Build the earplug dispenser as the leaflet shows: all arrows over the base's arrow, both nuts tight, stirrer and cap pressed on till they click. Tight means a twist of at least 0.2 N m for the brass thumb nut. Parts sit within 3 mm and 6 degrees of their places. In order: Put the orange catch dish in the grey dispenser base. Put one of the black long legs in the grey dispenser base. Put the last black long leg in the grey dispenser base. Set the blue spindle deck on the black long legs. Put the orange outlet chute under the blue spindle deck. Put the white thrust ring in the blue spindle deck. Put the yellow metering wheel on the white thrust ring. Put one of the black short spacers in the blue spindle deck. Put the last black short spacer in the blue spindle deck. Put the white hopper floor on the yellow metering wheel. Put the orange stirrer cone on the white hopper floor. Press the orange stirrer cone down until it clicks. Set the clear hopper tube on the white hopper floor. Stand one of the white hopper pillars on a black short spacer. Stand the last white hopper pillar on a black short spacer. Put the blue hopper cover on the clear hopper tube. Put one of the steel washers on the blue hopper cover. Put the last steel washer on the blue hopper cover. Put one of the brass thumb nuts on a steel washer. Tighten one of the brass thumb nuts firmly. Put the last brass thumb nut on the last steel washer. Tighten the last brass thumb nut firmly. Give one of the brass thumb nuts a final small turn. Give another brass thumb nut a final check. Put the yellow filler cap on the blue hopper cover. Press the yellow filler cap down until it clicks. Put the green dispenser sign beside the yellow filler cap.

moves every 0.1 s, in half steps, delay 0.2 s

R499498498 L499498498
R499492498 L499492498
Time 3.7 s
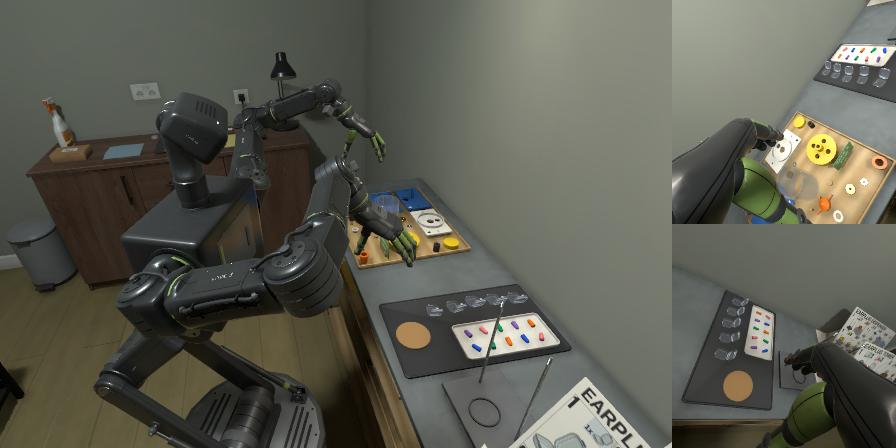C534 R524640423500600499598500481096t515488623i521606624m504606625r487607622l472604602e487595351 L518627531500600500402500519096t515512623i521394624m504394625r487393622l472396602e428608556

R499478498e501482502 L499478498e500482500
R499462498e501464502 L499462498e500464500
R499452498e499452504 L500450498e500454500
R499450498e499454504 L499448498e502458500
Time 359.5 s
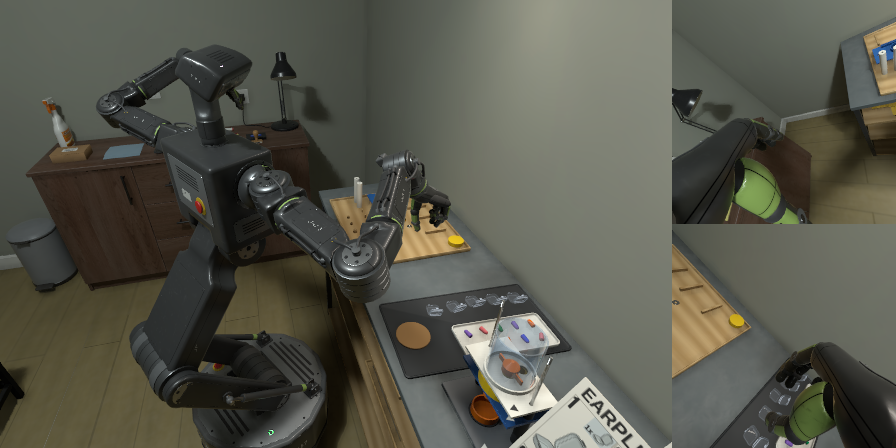C534 R555646466501600500589499546038t515520625i523573626m506573626r490540566l479539560e516612383 L393612617500600500427500432096t515512623i521394624m504394625r487393622l472396602e321594560

R472514603500496502500e567474589
R472514603e565476596
R472510603502496500500e556480604
R468514604500496500500e549484611
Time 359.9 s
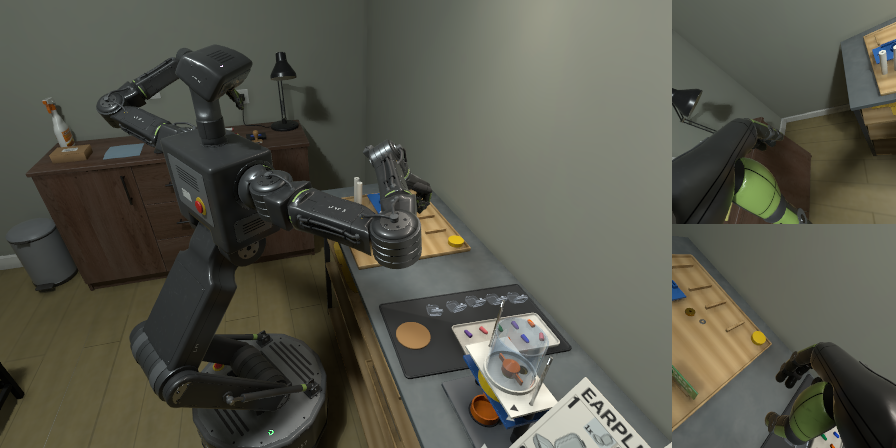C534 R548650491501600500588499548038t515520624i523573626m506573626r490540566l479539560e531607402 L393612617500600500427500432096t515512623i521394624m504394625r487393622l472396602e321594560

R470512603500496500500e540486615
R470512603
R470512603502496500500
R470512603
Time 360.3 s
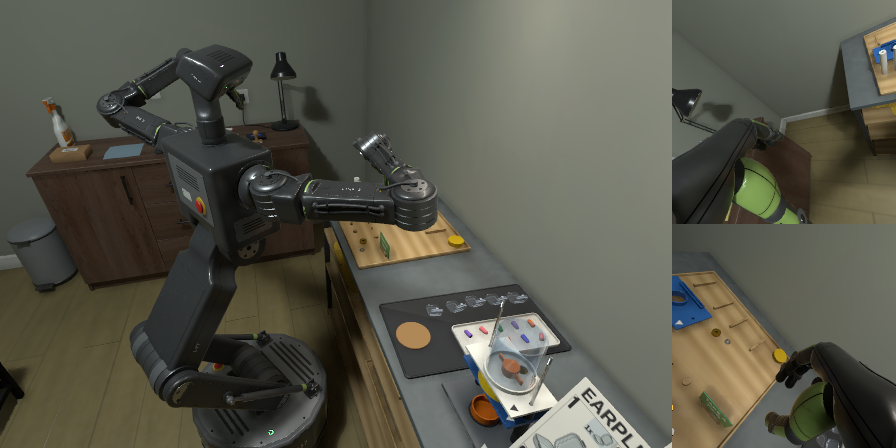C534 R542653511500600500586500551038t515520624i523573626m506573626r490540566l479539560e540604427 L393613617500600500427500432096t515512623i521394624m504394625r487393622l472396602e321594560

R470512601500496500500
R470512599500496500500e494496609
R470512599500496500500e487496604
R472510599e480504601
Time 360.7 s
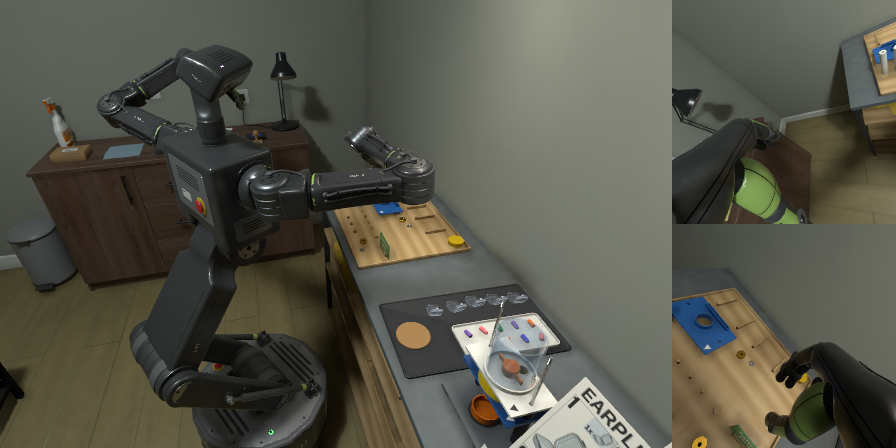C534 R535656534500600499585500553038t515520624i523573626m506573626r490540566l479539560e542604451 L393613617500600500427500432096t515512623i521394624m504394625r487393622l472396602e321594560

R470512601502496500500e474508598
R472512599502496500500e467506594
R470512601500496500500
R470514601500496500500
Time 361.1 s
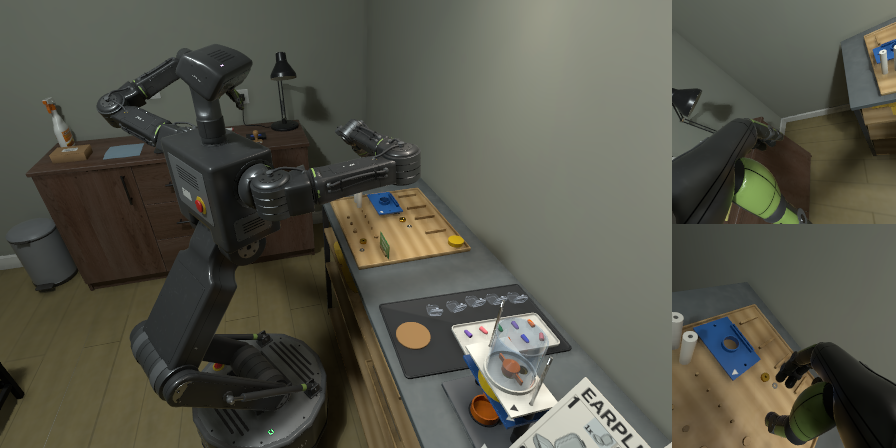C534 R529659556500600499583500555038t515520624i523573626m506573626r490540566l479539560e536605473 L393613618500600500427500432096t515512623i521394624m504394625r487393622l472396602e321594560

R471514597502496500500
R476520588
R477528575502498500500
R484536556
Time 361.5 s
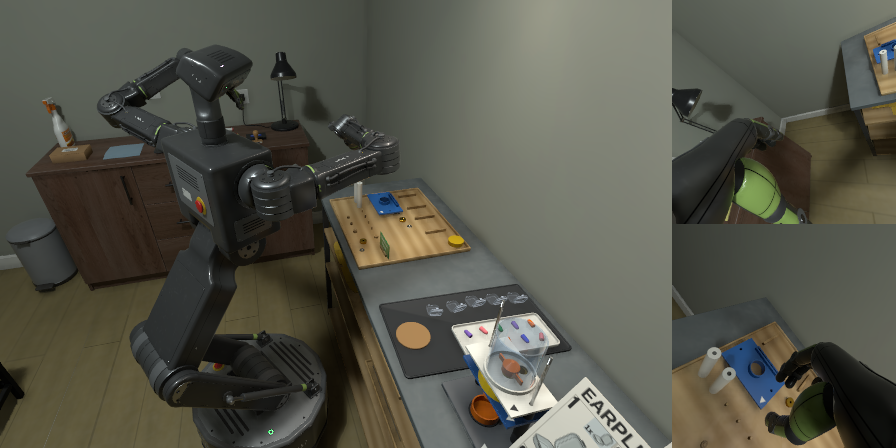C534 R523662579500600499582501557038t515520624i523573626m506573626r490540566l479539560e525609492 L393613618500600500427500432096t515512623i521394624m504394625r487393622l472396602e321594560

R490540536502498500500e466520535
R497534515
R498526502
R500514498
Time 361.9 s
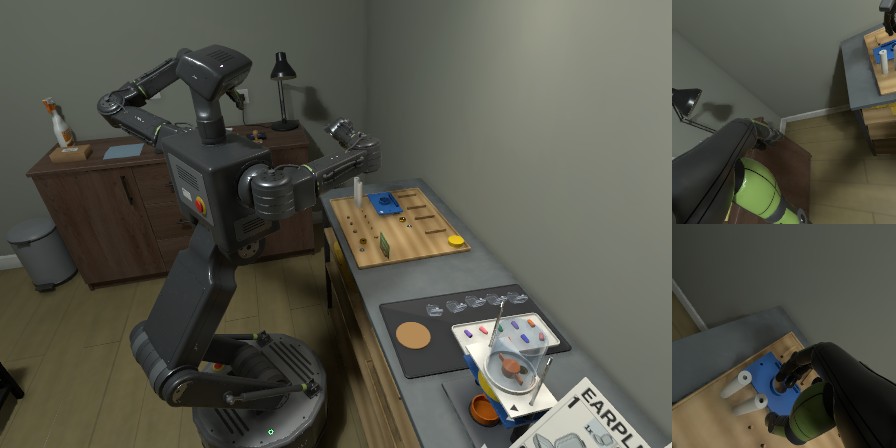C534 R519671590500600499581501558038t515520624i523573626m506573626r490540566l479539560e517614500 L393613618500600500427500432096t515512623i521394624m504394625r487393622l472396602e321594560

hold
hold
hold
hold
R501498496
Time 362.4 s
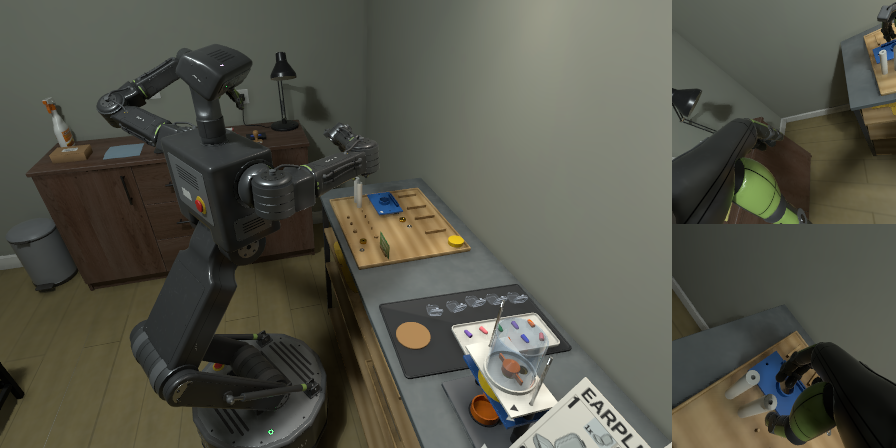C534 R519673590500600499581500558038t515520624i523573626m506573626r490540566l479539560e517615501 L393613618500600500427500432096t515512623i521394624m504394625r487393622l472396602e321594560

R501496492
hold
hold
hold
R500510498
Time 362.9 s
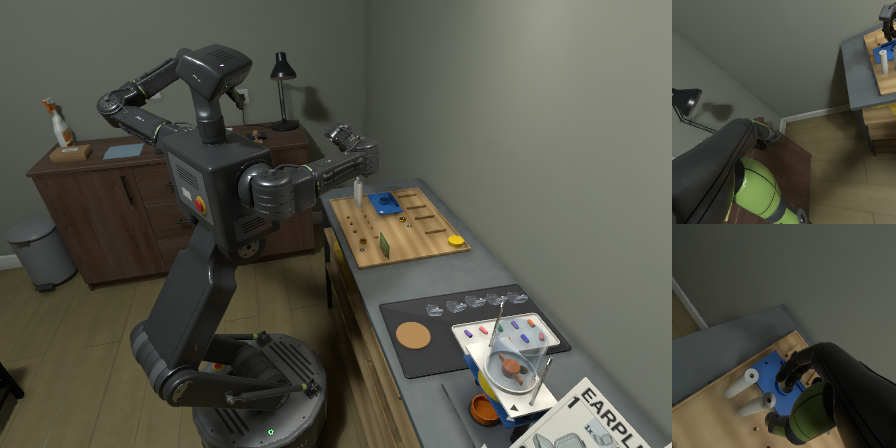C534 R519673590500600499581500558038t515520624i523573626m506573626r490540566l479539560e518615500 L394613617500600500427500432096t515512623i521394624m504394625r487393622l472396602e321594560

R500522498
R500534498
R500536498
R499532496
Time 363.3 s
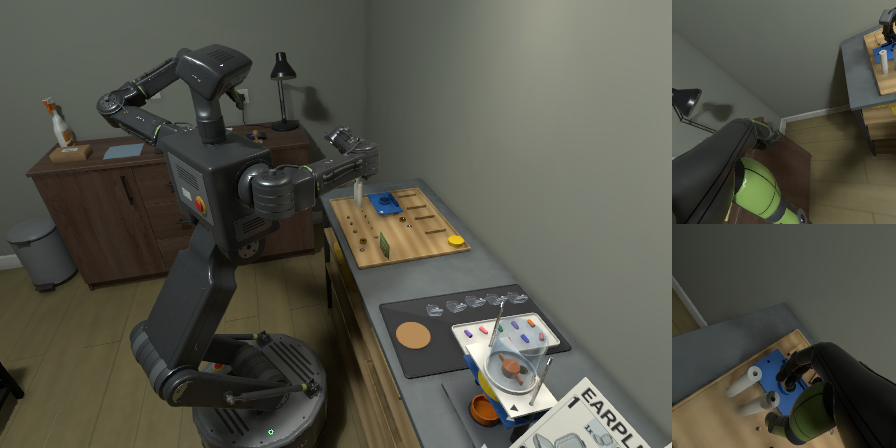C534 R519679590500600499581501558038t515520624i523573626m506573626r490540566l479539560e517617500 L393613618500600500427500432096t515512623i521394624m504394625r487393622l472396602e321594560

R501520496
hold
R500500498
hold
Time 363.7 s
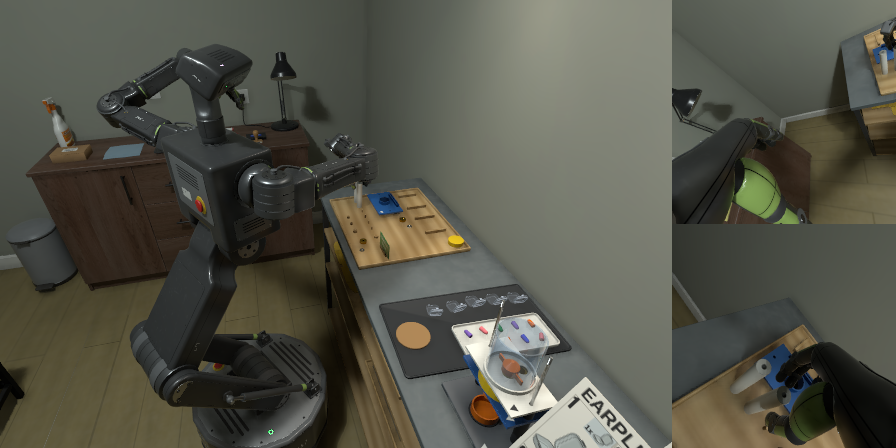C534 R519683590500600499581501558038t515520624i523573626m506573626r490540566l479539560e517620500 L394613618500600500427500432096t515512623i521394624m504394625r487393622l472396602e321594560

hold
Rt500506500i500494500m500495500
hold
Ri500494500m500494500
Rt500505500i500494500m500494500
Rt500504500i500494500m500494500
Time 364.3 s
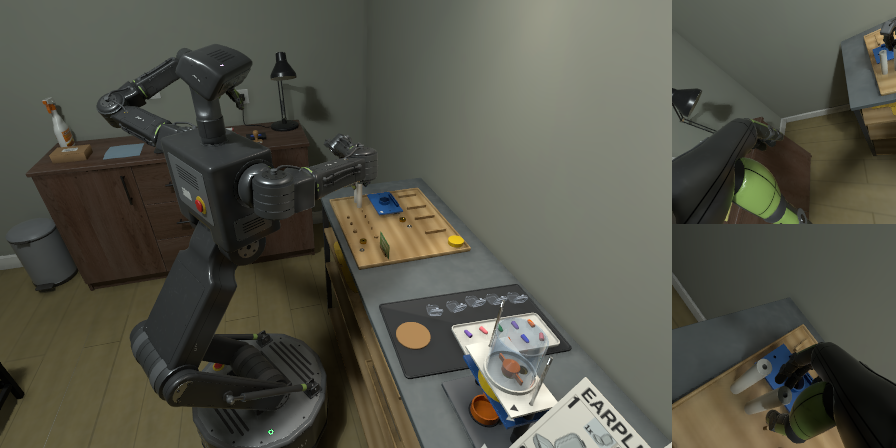C534 R519683590500600499581501558027t515526624i523567626m506568626r490540566l479539560e517620501 L393613618500600500427500432096t515512623i521394624m504394625r487393622l472396602e321594560

Rt500504500i500494500m500494500
Rt500504500i500494500m500494500
Rt500505500i500494500m500494500
Rt500501499i500498499m500499499
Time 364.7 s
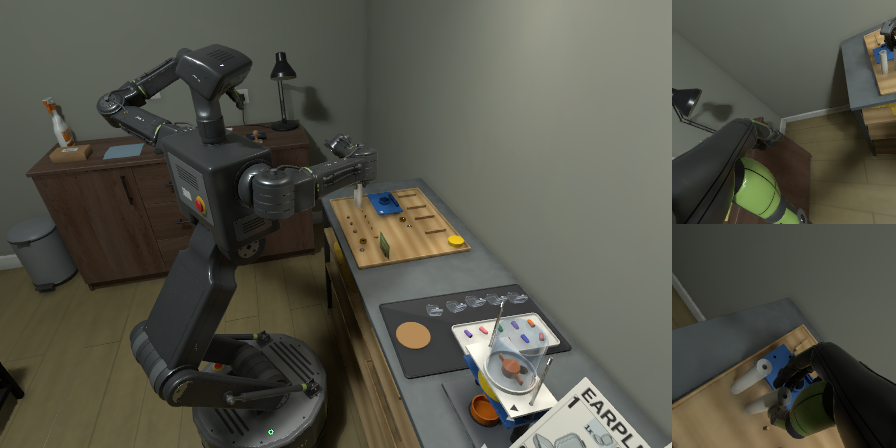C534 R519683590500600499581501558017t515529625i524561626m506562626r490540566l479539560e517620501 L393613618500600500427500432096t515512623i521394624m504394625r487393622l472396602e321594560

Rt500508498i499496498m500497498r500500499l500500499
Rt501515495i499494497m500495496r500500497l501500497
Rt501519494i499492497m500492496
Rr500500497
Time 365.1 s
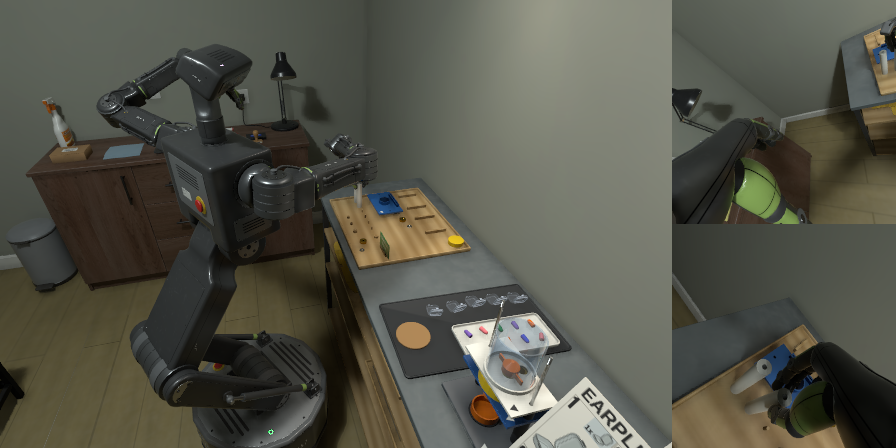C534 R519683590500600499581501558014t515530624i524559625m506560625r490540565l479539559e517620501 L393613618500600500427500432096t515512623i521394624m504394625r487393622l472396602e321594560

Rt502517495i498491497r500500497l501500497
hold
Rr500500497
Rr500500497l500500498
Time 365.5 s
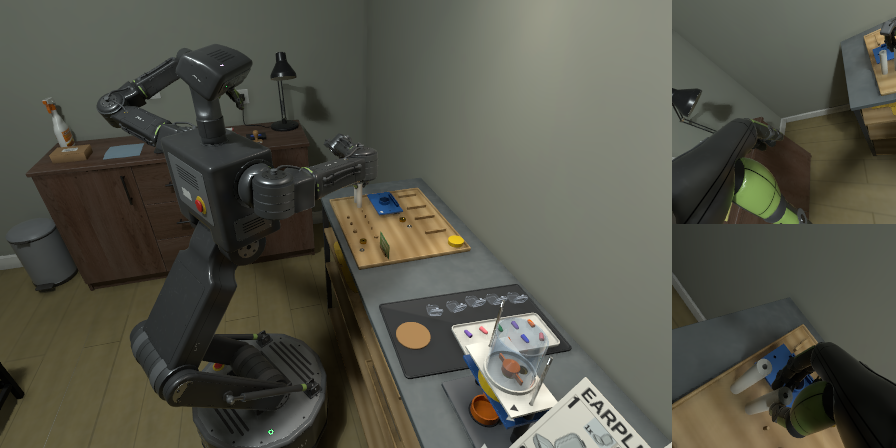C534 R519683590500600499581501558013t515532624i524559625m506560625r490540561l479539555e517620501 L393613618500600500427500432096t515512623i521394624m504394625r487393622l472396602e321594560

hold
R500486498
R501472496r500501498l500501498
R501456494
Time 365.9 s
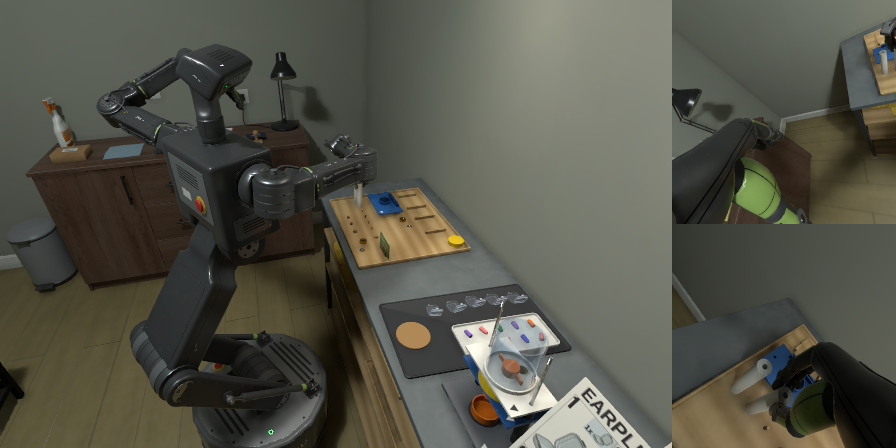C534 R519682590500600499581501558013t515532624i524559625m506560625r491540559l479539553e517620501 L394613618500600500427500432096t515512623i521394624m504394625r487393622l472396602e321594560

R504446487e509466496
R510440466500502500500r499501499l500501499e527458479
R517442438500506500500
R523452414500508500500
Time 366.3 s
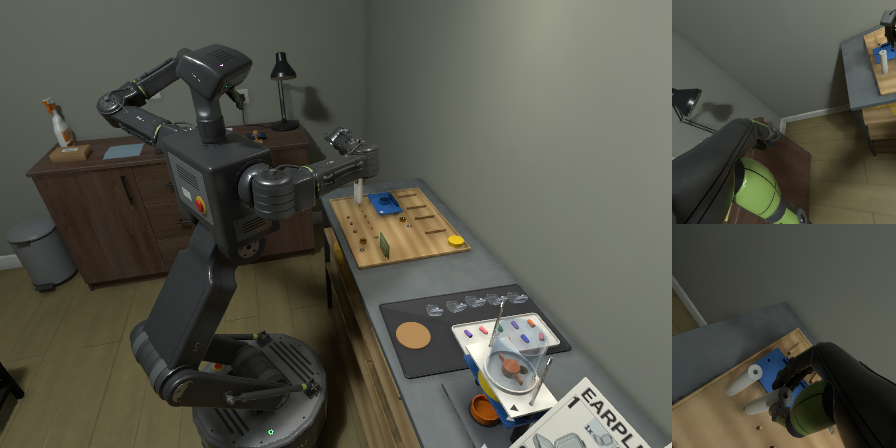C534 R520673588500600499581500558013t515532624i524559625m506560625r491541557l479540552e520613498 L393613618500600500427500432096t515512623i521394624m504394625r487393622l472396602e321594560

R527456403500508500500m499492497r500502499l500501500
R530462397498510500500
R529464395498510500500e545474416
R527466395498510500500e539474415
